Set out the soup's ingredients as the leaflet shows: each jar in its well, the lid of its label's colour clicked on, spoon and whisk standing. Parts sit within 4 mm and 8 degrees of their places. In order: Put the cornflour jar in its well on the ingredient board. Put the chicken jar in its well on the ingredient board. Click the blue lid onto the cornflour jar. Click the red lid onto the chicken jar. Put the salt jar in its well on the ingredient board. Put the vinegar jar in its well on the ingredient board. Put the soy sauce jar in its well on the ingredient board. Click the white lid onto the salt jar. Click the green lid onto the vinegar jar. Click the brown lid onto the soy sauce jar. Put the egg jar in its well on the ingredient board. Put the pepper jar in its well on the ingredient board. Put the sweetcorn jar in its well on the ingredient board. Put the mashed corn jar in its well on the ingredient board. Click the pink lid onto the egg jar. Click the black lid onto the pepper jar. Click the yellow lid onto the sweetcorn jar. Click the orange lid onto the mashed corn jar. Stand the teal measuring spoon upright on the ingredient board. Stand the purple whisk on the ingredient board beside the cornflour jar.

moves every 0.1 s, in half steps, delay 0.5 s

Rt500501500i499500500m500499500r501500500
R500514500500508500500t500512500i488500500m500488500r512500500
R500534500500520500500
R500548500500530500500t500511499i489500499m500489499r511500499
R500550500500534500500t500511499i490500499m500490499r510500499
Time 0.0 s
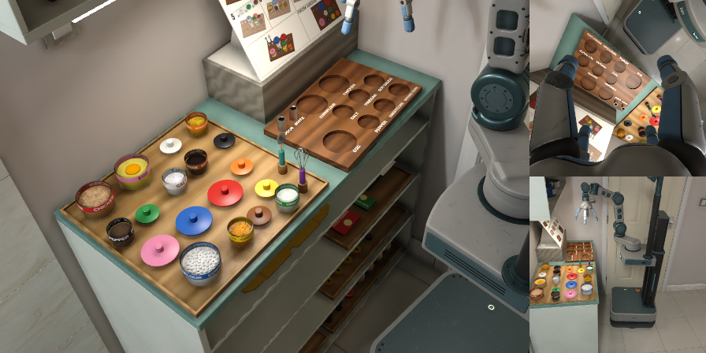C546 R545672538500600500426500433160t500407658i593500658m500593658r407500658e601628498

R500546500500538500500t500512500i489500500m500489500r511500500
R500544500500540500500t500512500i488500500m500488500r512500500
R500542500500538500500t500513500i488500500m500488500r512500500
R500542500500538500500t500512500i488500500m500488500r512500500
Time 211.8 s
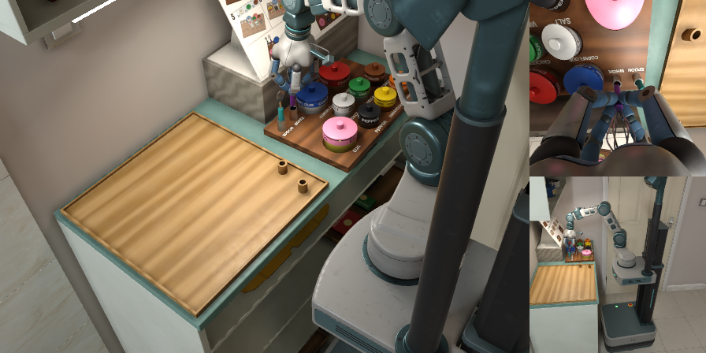C546 R497724543489599507401489495007t500487655i514500656m500513656r488500656e546637483

R498508499500492500500
R500510500500492500500
R500514500
R500518500
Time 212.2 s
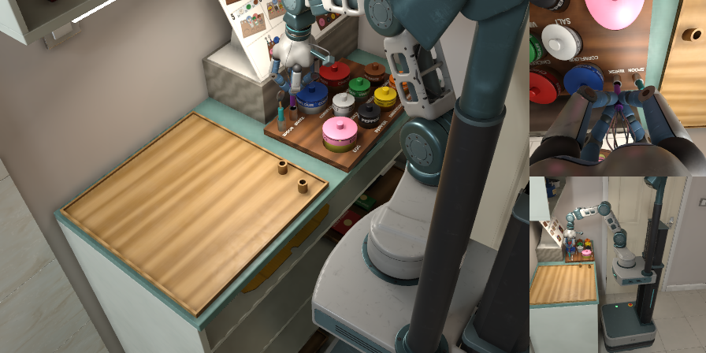C546 R497724542489599508401489495007t500487655i514500656m500513656r488500656e546637483

R500524500
R500528500
R499530502
R500528500
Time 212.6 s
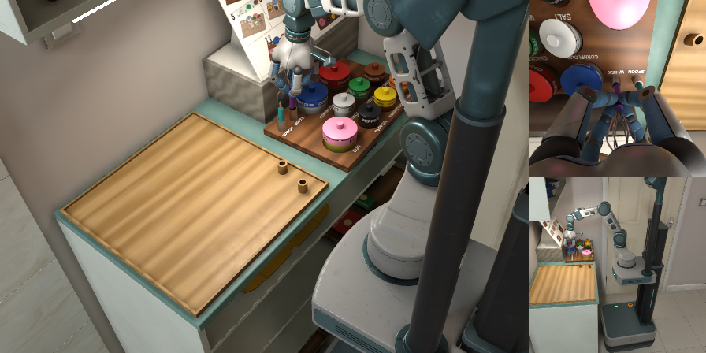C546 R497726542488599507401489489007t500487655i514500656m500513656r488500656e546637484

R500524500
R500518500
R498510499
hold
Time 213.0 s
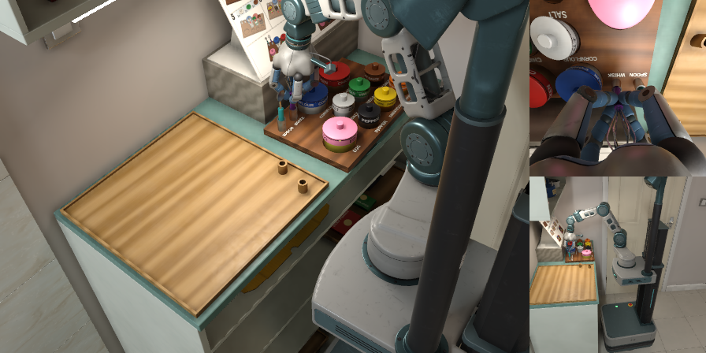C546 R497731542488599507401489489007t500487655i514500656m500513656r488500656e545639485

R498506499500500500500
hold
hold
R501504498t500510494i481500488m500482489r519500488
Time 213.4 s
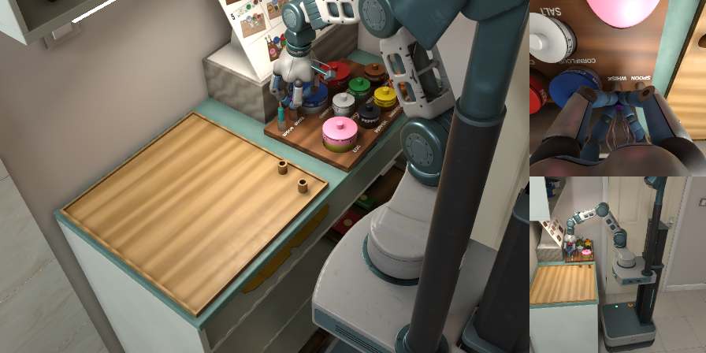C546 R497735543488599507401489489007t500487655i514500656m500513656r488500656e544640486

Rt500499500i501500500m500499500r501500500
R498502499t500498500i502500500m500502500r498500500
R498496499t500496500i504500500m500504500r496500500
R500476500t500489500i511500500m500511500r488500500
R500448500t500482501i516500501m500517501r481500500
R500418500t500487502i513500501m500513501r485500501
R500400500r492500501
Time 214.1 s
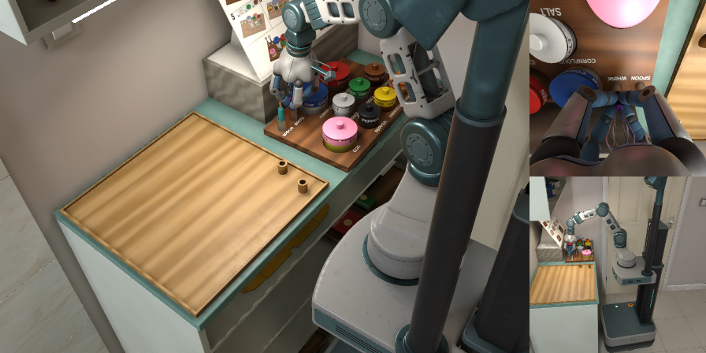C546 R497735543488599507401489489008t500487655i514500656m500514656r487500656e544640486

R501396498
R503402492
R508428471
R519456447
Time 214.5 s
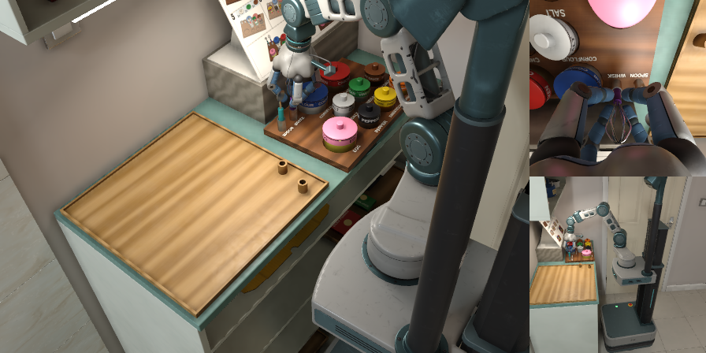C546 R497730542488599507401489489030t500475656i525500657m500524656r476500657e545638485

R527478421
R535492404
R537500398
R535502404
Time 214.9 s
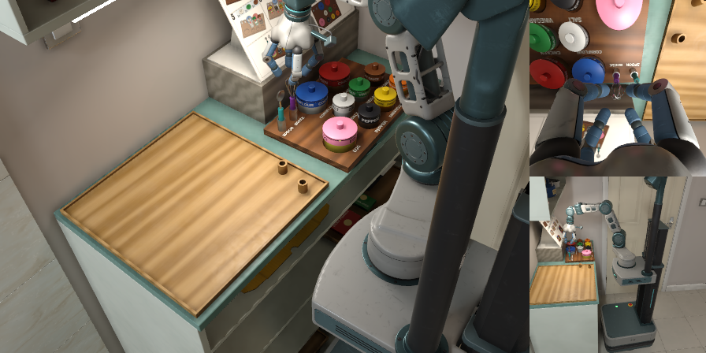C546 R497709542488599508401489489044t500468658i532500657m500531657r468500658e548634480

R526506427
R516510450
R508508476
hold
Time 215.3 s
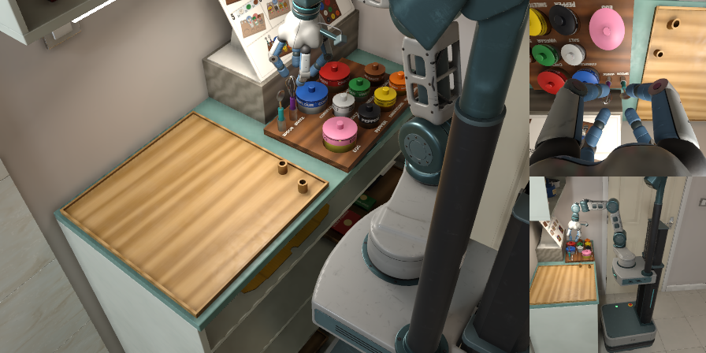C546 R502703527488599508401489489044t500468658i532500657m500531657r468500658e556629467

hold
hold
hold
hold
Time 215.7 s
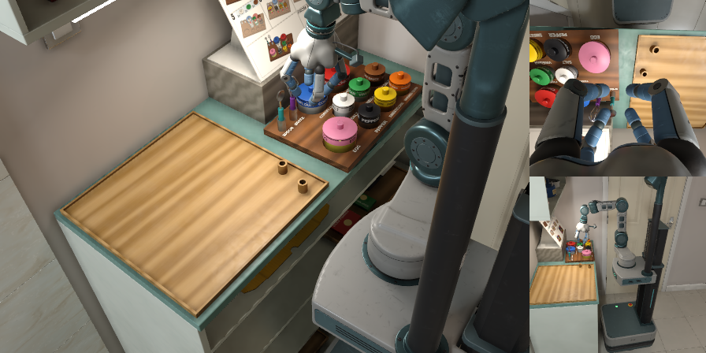C546 R508704511488599508401489489044t500468658i532500657m500531657r468500658e566628456

hold
hold
hold
hold
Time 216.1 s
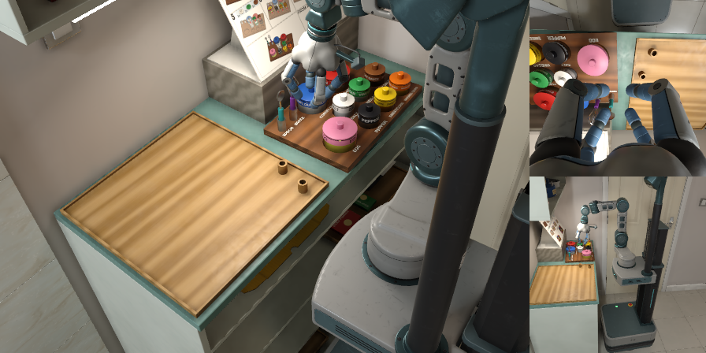C546 R508705510488599507401489489044t500468658i532500657m500531657r468500658e567628456

hold
hold
hold
hold
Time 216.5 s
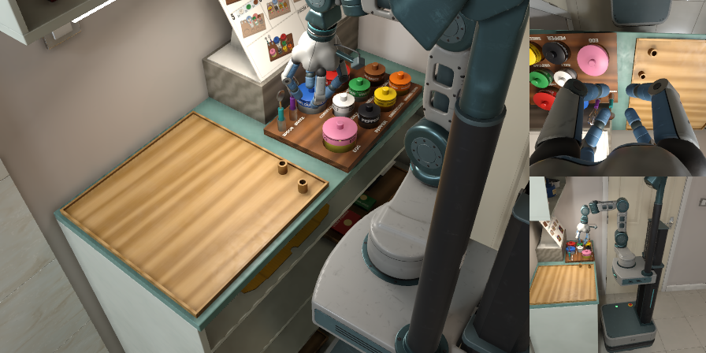C546 R508705510488599507401489489044t500468658i532500657m500531657r468500658e567628456

hold
hold
hold
hold
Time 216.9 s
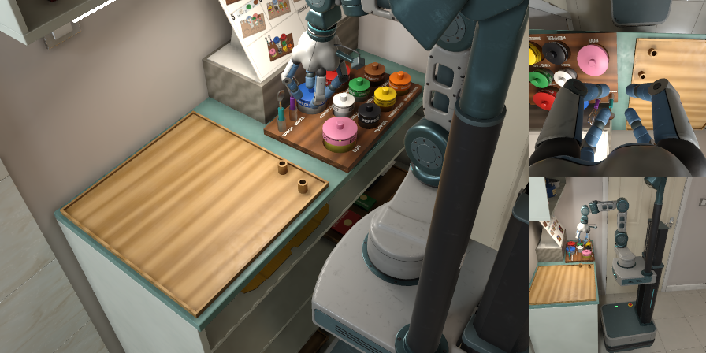C546 R508705510488599507401489489044t500468658i532500657m500531657r468500658e567628456

done
